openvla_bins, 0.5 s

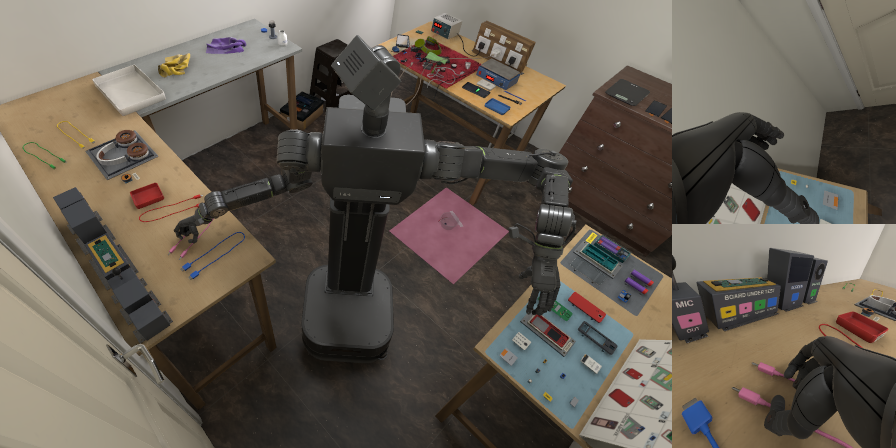R -544 63 1422, -22 90 38, -93 -32 20, 13, tips 14 21 91, 14 58 91, 5 37 63, -9 34 55, -18 33 50. L 482 175 992, -4 62 79, 6 -78 62, 81, tips 13 10 103, 18 -89 104, 3 -90 105, -11 -90 102, -24 -88 86. Base. Camera 1213, 4 -62 -79

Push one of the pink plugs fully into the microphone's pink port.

125 141 126 128 129 130 42 128 128 128 128 128 128 128 128 128 128 128 128 128 128 128 128 128 128 128 128 128 255 128 128 128 128 128 128 128 128 128 128 128 128 128 128 128 128 128 128
